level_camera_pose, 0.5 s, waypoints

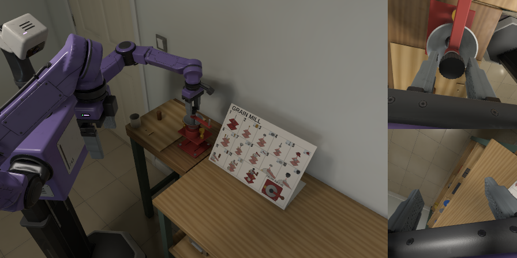R -216 484 525, 0 100 0, 7 0 100, 94. L -8 842 1106, 0 100 0, -66 0 -75, 43. Base. Camera 1085, 0 66 75, 100 1 0
R446621381500600500507500600094 L498710526500600500434500425043 B500500500

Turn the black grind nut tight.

L498711526500600500551500414043
